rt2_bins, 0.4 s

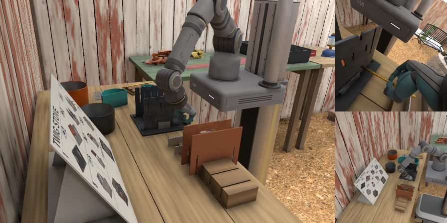R 342 194 48, 16 -25 -95, -98 5 -18, 0, tips 15 31 90, 16 44 92, 5 38 53. Base. Camera 717 997 497, -34 -85 -41, -93 36 3

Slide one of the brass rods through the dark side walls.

0 128 96 123 126 128 128 255 128 128 128 128 128 128 128 128 128 128 128 128
